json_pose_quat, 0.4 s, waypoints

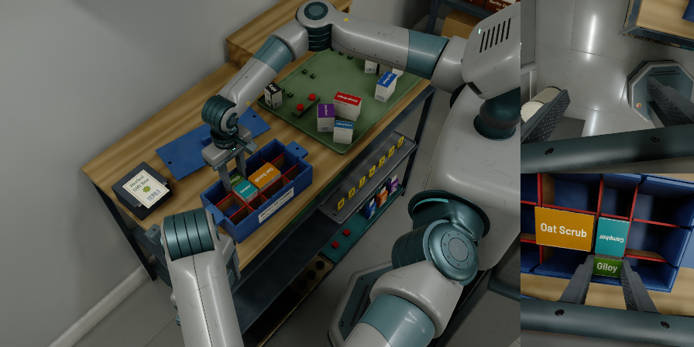R 603 64 69, -1 0 -100, 34 94 -1, 42. L 391 449 271, 0 0 -100, 9 -100 0, 128. Base. Camera 116 669 1087, 34 -51 -79, -88 -47 -8
{"right": {"position": [0.603, 0.064, 0.069], "rotation": [0.004, -0.170, -0.985, 0.002], "gripper": 0.042}, "left": {"position": [0.391, 0.449, 0.271], "rotation": [0.000, -0.999, -0.043, 0.000], "gripper": 0.128}, "base": [0.000, 0.000, 0.000]}

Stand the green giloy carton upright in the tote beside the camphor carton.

{"right": {"gripper": 0.057}, "left": {"position": [0.391, 0.449, 0.272], "rotation": [0.000, -0.999, -0.041, 0.000]}, "base": [-0.001, -0.001, 0.000]}
